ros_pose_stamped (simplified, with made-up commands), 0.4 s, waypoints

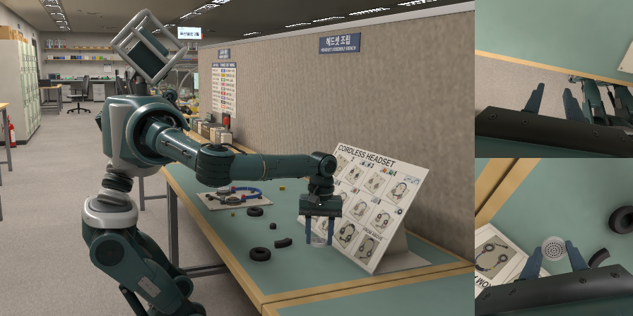R 434 -489 60, 0 0 -100, -89 47 0, 45. L 202 449 182, 0 0 -100, -1 -100 0, 37. Base. Camera -121 -1472 517, 30 93 -21, 95 -31 0
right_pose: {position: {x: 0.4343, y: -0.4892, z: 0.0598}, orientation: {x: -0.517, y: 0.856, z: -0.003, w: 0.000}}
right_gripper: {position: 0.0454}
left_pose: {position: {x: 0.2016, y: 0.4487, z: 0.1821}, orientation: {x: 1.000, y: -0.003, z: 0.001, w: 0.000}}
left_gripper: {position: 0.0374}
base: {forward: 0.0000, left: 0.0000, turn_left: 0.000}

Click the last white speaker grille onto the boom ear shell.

right_pose: {position: {x: 0.4147, y: -0.3530, z: 0.0823}, orientation: {x: -0.663, y: 0.748, z: -0.001, w: 0.001}}
right_gripper: {position: 0.0353}
left_pose: {position: {x: 0.2017, y: 0.4488, z: 0.1821}, orientation: {x: 1.000, y: -0.003, z: 0.001, w: 0.001}}
base: {forward: 0.0001, left: -0.0001, turn_left: 0.000}
